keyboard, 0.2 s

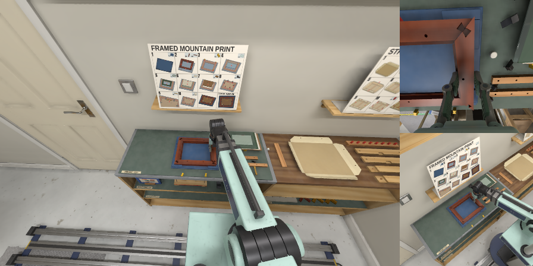R 91 776 510, 0 100 -1, 100 0 -4, 30. Base. Head 2 50. Camera 829, 0 77 64, 100 0 0

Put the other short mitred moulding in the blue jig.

> a1 f4 i1 x10
